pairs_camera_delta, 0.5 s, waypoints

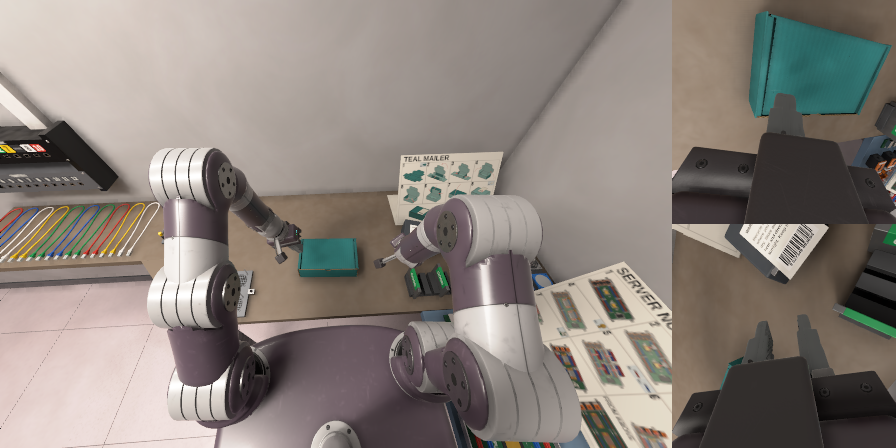R 228 86 760, 21 9 97, 58 79 -20, 30. L -128 83 779, 34 45 83, 94 -22 -26, 0. Base. Head -5 52. Camera 1650, 0 -62 -79

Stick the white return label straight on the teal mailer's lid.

R: position x=+53 y=+3 z=-1 rotation rx=+20.7 ry=-11.0 rz=+22.6 | L: position x=+0 y=+0 z=+0 rotation rx=-0.1 ry=+0.1 rz=+0.0 | base forward=+0 left=+0 turn_left=+0.0
